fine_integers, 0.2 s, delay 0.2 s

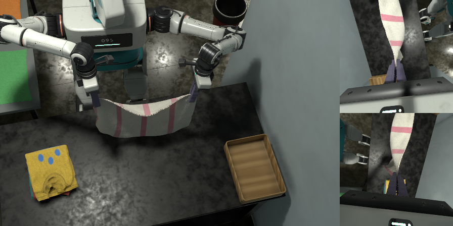R 424 -59 378, 23 10 -97, 96 12 24, 3. L 417 311 336, 17 -16 -97, -98 -1 -17, 4. Base. Camera 1182 7 1882, -41 12 -90, 13 99 7
42363,-5894,37815,19838,22707,3368,295,41676,31093,33599,-21943,22004,-3683,383,0,0,0

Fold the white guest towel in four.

42206,-5992,35849,21309,21381,2938,0,42189,31985,35616,-21368,21323,-2878,550,-8,1,0
